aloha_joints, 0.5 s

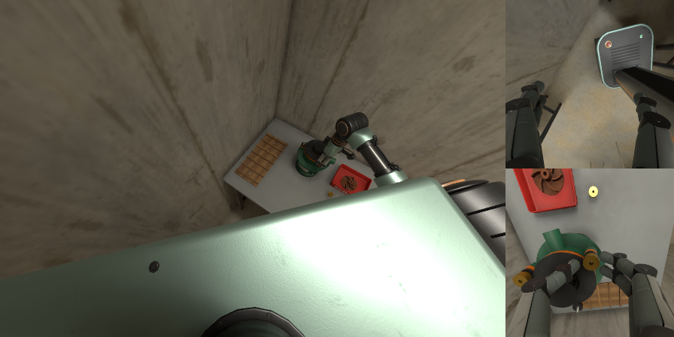R joints -6 40 105 40 -96 -116, 392 -409 202, 1 0 -100, -58 81 0, 28, tips 0 -23 145, 12 22 146, -12 22 146. L joints -58 10 116 6 -58 80, 70 275 53, 0 0 -100, -27 -96 0, 126, tips 0 75 146, 12 -74 147, -12 -74 147. Torso joints 907. Base. Camera 111 -15 867, 42 -10 -90, -23 -97 0
[-1.006, 0.177, 2.016, 0.110, -1.005, 1.389, 1.00, 0.000, 0.075, 0.146, 0.012, -0.074, 0.147, -0.012, -0.074, 0.147, -0.100, 0.692, 1.835, 0.693, -1.669, -2.023, 0.22, 0.000, -0.023, 0.145, 0.012, 0.022, 0.146, -0.012, 0.022, 0.146, 0.907, 0.000, 0.000, 0.000]

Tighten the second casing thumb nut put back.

[-1.006, 0.177, 2.016, 0.110, -1.005, 1.389, 1.00, 0.000, 0.075, 0.145, 0.012, -0.074, 0.147, -0.012, -0.074, 0.147, -0.096, 0.673, 1.815, 0.679, -1.665, -2.919, 0.22, 0.000, -0.023, 0.145, 0.012, 0.022, 0.146, -0.012, 0.022, 0.146, 0.907, 0.000, 0.000, 0.000]
